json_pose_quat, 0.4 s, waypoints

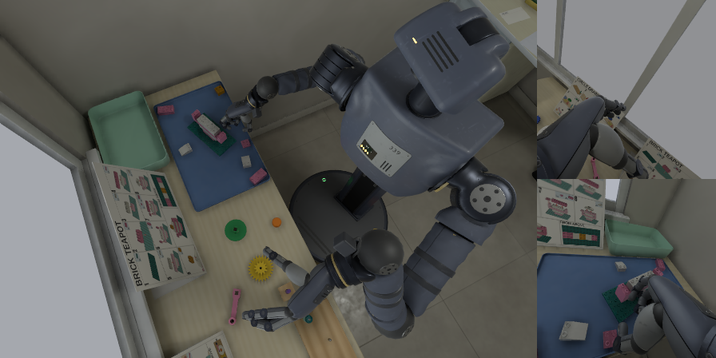R 263 -443 107, 23 20 -95, 66 -75 0, 25, tips 16 19 107, 17 75 107, 7 43 75, -10 40 66, -21 39 60. L 552 50 542, 46 -75 -48, -84 -54 4, 96, tips 15 12 123, 21 -106 124, 4 -106 125, -13 -107 122, -28 -104 102. Base. Camera 558 85 1160, -23 -27 -93, -76 65 0
{"right": {"position": [0.263, -0.443, 0.107], "rotation": [0.054, -0.924, -0.350, -0.147], "gripper": 0.025, "thumb": [0.016, 0.019, 0.107], "index": [0.017, 0.075, 0.107], "middle": [0.007, 0.043, 0.075], "ring": [-0.010, 0.040, 0.066], "little": [-0.021, 0.039, 0.060]}, "left": {"position": [0.552, 0.050, 0.542], "rotation": [0.258, 0.760, -0.403, 0.440], "gripper": 0.096, "thumb": [0.015, 0.012, 0.123], "index": [0.021, -0.106, 0.124], "middle": [0.004, -0.106, 0.125], "ring": [-0.013, -0.107, 0.122], "little": [-0.028, -0.104, 0.102]}, "base": [0.000, 0.000, 0.000]}

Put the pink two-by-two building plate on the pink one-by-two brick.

{"right": {"position": [0.243, -0.429, 0.085], "rotation": [0.018, -0.982, -0.145, -0.118], "index": [0.016, 0.075, 0.107], "middle": [0.007, 0.043, 0.074]}}
